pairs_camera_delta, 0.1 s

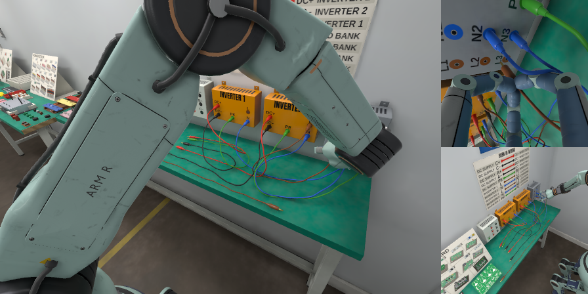R 333 7 604, 31 1 95, -45 89 13, 0, tips 0 -6 131, 9 3 133, -8 4 134. Camera 519, -6 -81 -58

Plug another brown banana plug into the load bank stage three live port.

position x=-2 y=-6 z=-8 grip=-1 thumb thumb_x=+0 thumb_y=+8 thumb_z=-6 index index_x=-14 index_y=-6 index_z=-11 middle middle_x=+15 middle_y=-7 middle_z=-12
